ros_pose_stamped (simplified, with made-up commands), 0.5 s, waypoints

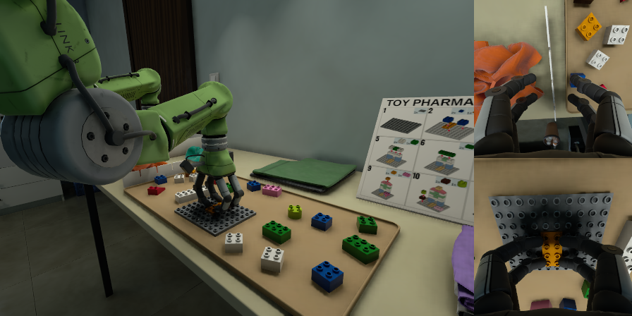R 424 -23 775, 0 0 -100, -6 100 0, 21, tips 19 -21 130, 18 17 130, -18 15 130, -18 -18 130. L 428 350 846, -1 0 -100, -5 -100 0, 53, tips 18 34 147, 18 -35 147, -18 -34 147, -18 34 147. Base. Camera 117 -455 1031, 63 73 -24, 75 -66 -3
right_pose: {position: {x: 0.4240, y: -0.0228, z: 0.7751}, orientation: {x: 0.031, y: -1.000, z: 0.002, w: 0.001}}
right_gripper: {position: 0.0214}
right_thumb: {thumb_x: 0.0186, thumb_y: -0.0207, thumb_z: 0.1300}
right_index: {index_x: 0.0184, index_y: 0.0167, index_z: 0.1297}
right_middle: {middle_x: -0.0184, middle_y: 0.0154, middle_z: 0.1301}
right_ring: {ring_x: -0.0184, ring_y: -0.0182, ring_z: 0.1305}
left_pose: {position: {x: 0.4280, y: 0.3498, z: 0.8456}, orientation: {x: 1.000, y: -0.027, z: -0.005, w: 0.000}}
left_gripper: {position: 0.0530}
left_thumb: {thumb_x: 0.0182, thumb_y: 0.0344, thumb_z: 0.1467}
left_index: {index_x: 0.0184, index_y: -0.0346, index_z: 0.1466}
left_middle: {middle_x: -0.0184, middle_y: -0.0343, middle_z: 0.1466}
left_ring: {ring_x: -0.0184, ring_y: 0.0341, ring_z: 0.1467}
base: {forward: 0.0000, left: 0.0000, turn_left: 0.000}

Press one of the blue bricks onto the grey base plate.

right_pose: {position: {x: 0.4235, y: -0.0239, z: 0.7953}, orientation: {x: 0.030, y: -1.000, z: 0.002, w: 0.001}}
right_gripper: {position: 0.0445}
right_thumb: {thumb_x: 0.0186, thumb_y: -0.0307, thumb_z: 0.1310}
right_index: {index_x: 0.0184, index_y: 0.0300, index_z: 0.1298}
right_middle: {middle_x: -0.0184, middle_y: 0.0297, middle_z: 0.1300}
right_ring: {ring_x: -0.0184, ring_y: -0.0304, ring_z: 0.1304}
left_pose: {position: {x: 0.4240, y: 0.3382, z: 0.8469}, orientation: {x: 0.976, y: -0.214, z: -0.023, w: -0.006}}
left_gripper: {position: 0.0535}
left_thumb: {thumb_x: 0.0182, thumb_y: 0.0348, thumb_z: 0.1468}
left_index: {index_x: 0.0184, index_y: -0.0352, index_z: 0.1467}
left_middle: {middle_x: -0.0184, middle_y: -0.0349, middle_z: 0.1467}
left_ring: {ring_x: -0.0184, ring_y: 0.0347, ring_z: 0.1467}
base: {forward: -0.0002, left: -0.0002, turn_left: 0.000}
